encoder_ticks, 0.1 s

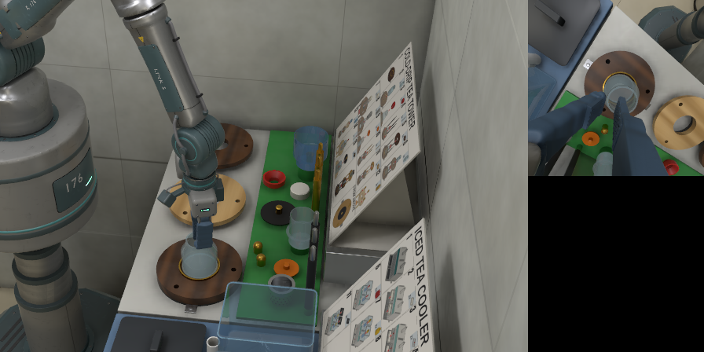R joints 7 40 115 2 26 -46, 508 -58 126, -2 2 -100, -60 80 3, 18. Torso joints 238. Base. Camera 1070 -1076 1213, -30 72 -63, 92 40 2
2133,2504,3359,2073,2343,1525,18,238,0,0,2048

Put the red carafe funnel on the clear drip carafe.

2076,2470,3374,2090,2354,1570,21,238,0,0,2048
